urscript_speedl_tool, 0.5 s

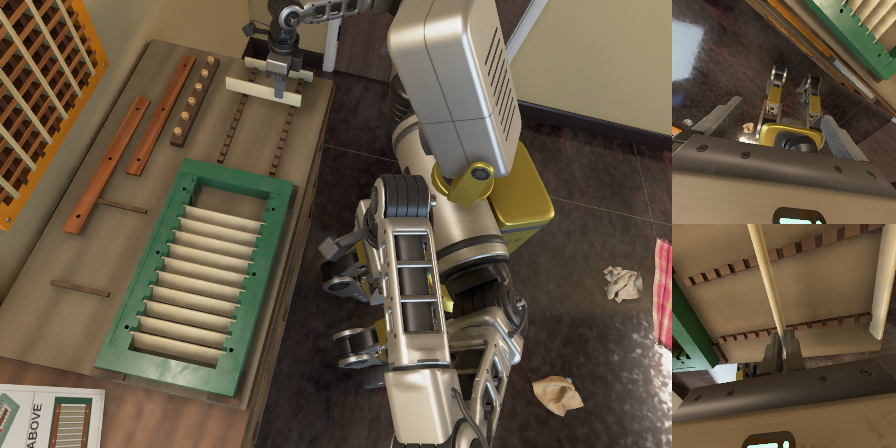R -38 833 783, -4 99 -13, 19 13 97, 7. L 134 665 271, 0 100 0, -21 0 98, 110. Base. Camera 950, 11 89 45, 99 -12 0

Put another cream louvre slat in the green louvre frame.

speedl(in_tool([0.004, -0.247, 0.045, 0.46, 0.05, 0.02]), a=5) # right
rq_move(255) # right
speedl(in_tool([0.000, 0.000, 0.000, 0.00, 0.00, 0.00]), a=5) # left
rq_move(0) # left
set_base([0.000, 0.000, 0.000])
